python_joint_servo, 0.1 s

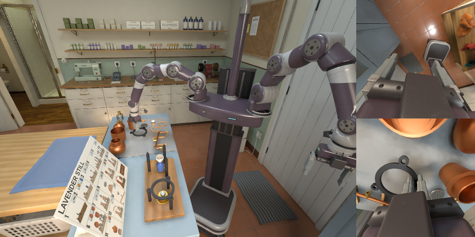R joints 72 65 19 71 0 25 -54, 199 -624 902, 0 -1 -100, -30 -95 1, 14. L joints 45 20 27 97 0 36 -45, 331 455 1116, 0 0 -100, 0 -100 0, 94. Torso joints 885. Base. Camera 966 200 1585, -76 -44 -48, -50 86 1
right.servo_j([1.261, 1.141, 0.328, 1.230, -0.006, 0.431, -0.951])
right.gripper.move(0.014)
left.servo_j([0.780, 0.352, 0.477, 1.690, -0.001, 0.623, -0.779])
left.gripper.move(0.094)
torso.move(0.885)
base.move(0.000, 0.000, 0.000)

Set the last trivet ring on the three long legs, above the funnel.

right.servo_j([1.160, 1.007, 0.383, 1.370, 0.007, 0.378, -0.858])
right.gripper.move(0.000)
left.servo_j([0.780, 0.353, 0.477, 1.689, 0.000, 0.624, -0.780])
